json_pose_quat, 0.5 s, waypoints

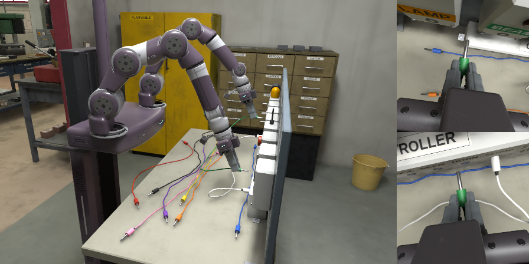R 505 -62 96, 41 -1 -91, -2 -100 0, 13. L 529 293 201, 40 0 -92, -1 -100 0, 13. Base. Camera 615 -1034 591, -24 91 -35, 96 27 2
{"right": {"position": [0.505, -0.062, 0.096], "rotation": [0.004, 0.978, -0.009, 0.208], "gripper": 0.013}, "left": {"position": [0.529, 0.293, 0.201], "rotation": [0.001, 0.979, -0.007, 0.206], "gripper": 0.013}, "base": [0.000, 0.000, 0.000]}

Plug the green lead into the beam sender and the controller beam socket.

{"right": {"position": [0.507, -0.047, 0.085], "gripper": 0.000}, "left": {"position": [0.531, 0.273, 0.201], "gripper": 0.000}}
